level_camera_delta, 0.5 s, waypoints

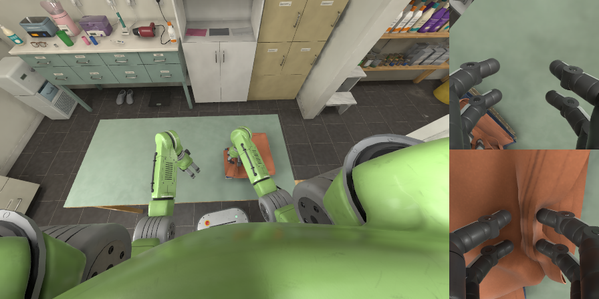R 70 802 344, -1 100 0, -100 -1 -3, 24, tips 18 -20 146, 18 20 146, -18 20 147, -18 -20 146. L -179 742 257, 15 98 -11, -79 19 59, 49, tips 18 33 147, 18 -33 147, -18 -32 147, -18 33 147. Base. Head -12 63. Camera 872, 0 89 45, 100 0 0

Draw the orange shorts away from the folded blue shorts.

R514458504500500499499t500500500i500500500m500500500r500500500 L537503525502488504502t500501500i500499500m500499500r500501500 B500500500
